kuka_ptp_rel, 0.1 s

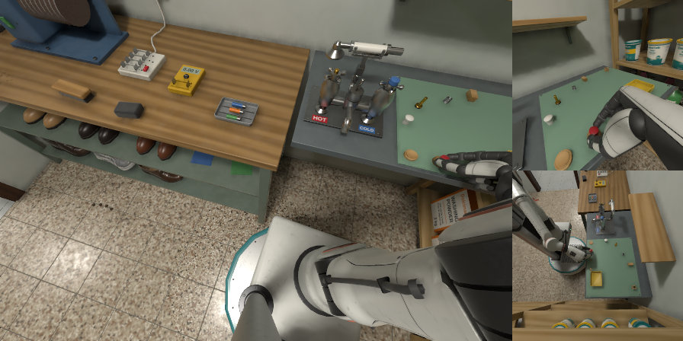R joints 57 -11 140 65 47 -65, 462 -231 889, 50 46 -74, 67 -74 -1, 8, tips 22 46 177, 22 86 178, 10 64 89, -14 60 80, -31 59 73. Torso joints 352. Base. Head 20 63. Camera 0 177 1398, 43 16 -89, 34 -94 0

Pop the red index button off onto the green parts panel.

PTP_REL {A1 0.00, A2 0.06, A3 0.03, A4 0.11, A5 -0.02, A6 -0.13}
GRIP(8.7)
SET_thumb({thumb_x 0.0, thumb_y -2.1, thumb_z 0.5})
SET_index({index_x -0.1, index_y 2.2, index_z 0.4})
SET_ring({ring_x 0.4, ring_y -1.1, ring_z 0.2})
